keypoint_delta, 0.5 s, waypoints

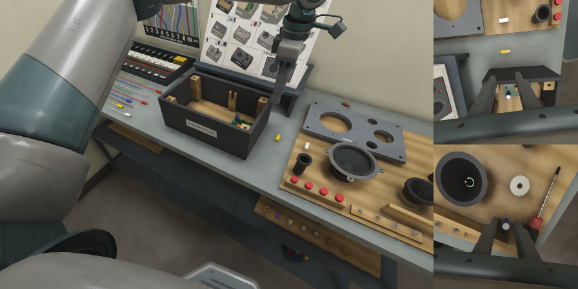R 600 495 143, 0 100 0, 97 0 -25, 36. L 183 349 490, 0 100 0, -42 0 -91, 42. Base. Camera 1329, 0 77 64, 100 0 0

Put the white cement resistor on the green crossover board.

R500500500535501490466501508 L500500500 B500500500
